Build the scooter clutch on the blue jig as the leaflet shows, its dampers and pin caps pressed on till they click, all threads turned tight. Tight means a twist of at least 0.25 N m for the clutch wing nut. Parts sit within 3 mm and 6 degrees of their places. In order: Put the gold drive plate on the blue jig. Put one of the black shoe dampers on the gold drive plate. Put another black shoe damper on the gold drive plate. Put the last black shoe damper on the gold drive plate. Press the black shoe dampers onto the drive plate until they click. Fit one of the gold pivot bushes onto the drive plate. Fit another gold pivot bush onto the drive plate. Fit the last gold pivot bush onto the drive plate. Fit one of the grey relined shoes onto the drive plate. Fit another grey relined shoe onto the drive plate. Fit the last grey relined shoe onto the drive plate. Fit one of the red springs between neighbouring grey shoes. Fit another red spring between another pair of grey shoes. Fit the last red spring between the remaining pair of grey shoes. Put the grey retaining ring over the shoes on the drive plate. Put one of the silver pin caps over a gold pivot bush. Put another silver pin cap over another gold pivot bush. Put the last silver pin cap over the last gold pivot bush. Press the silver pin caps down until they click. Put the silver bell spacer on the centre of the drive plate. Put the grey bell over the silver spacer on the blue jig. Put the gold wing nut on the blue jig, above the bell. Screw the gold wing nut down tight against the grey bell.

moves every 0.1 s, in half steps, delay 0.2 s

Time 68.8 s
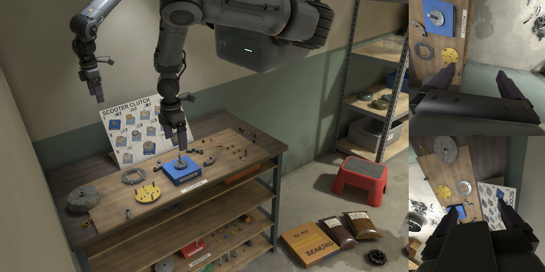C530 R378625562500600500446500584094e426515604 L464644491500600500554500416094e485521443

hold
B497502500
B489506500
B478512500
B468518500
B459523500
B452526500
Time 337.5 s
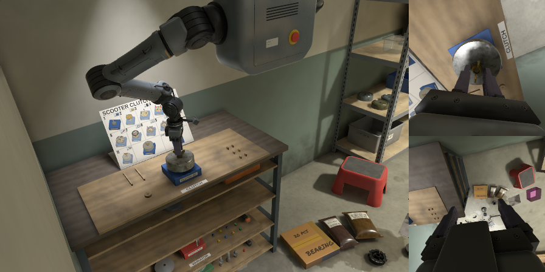C530 R585630690500600500584500554094e626520642 L458688548500600500494500400046e410585499

L580452505500498502540
L600468508500498502540e521528608
L600482506498500500530e524514630
L578486505498500500500e526500620
L554490501e524496590
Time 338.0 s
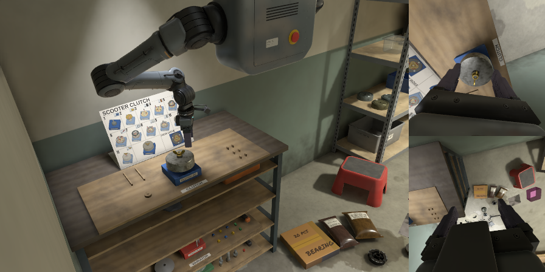C530 R585630690500600500584500554094e626520642 L477676549500600501496501400086e414589520

L536494500e520496561
L520498499e512498535
hold
L502500500
hold
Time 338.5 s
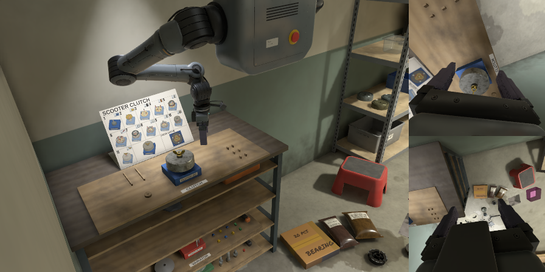C530 R584630690500600500584500554094e626520642 L488675549500600500496500400094e418588535

hold
hold
hold
hold
hold
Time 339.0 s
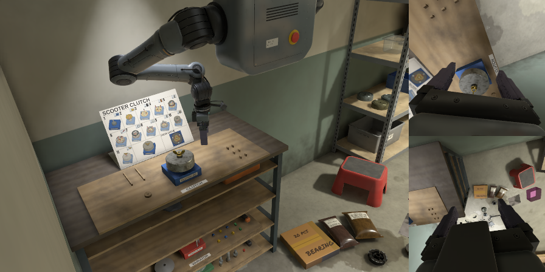C530 R584630690500600500584500554094e626520642 L488675550500600500496500400094e418588535

hold
hold
hold
hold
hold
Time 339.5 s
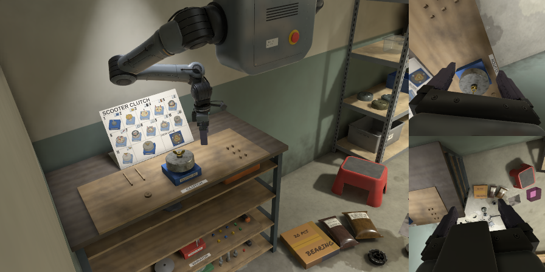C530 R584630690500600500584500554094e626520642 L488675550500600500496500400094e418588535

done
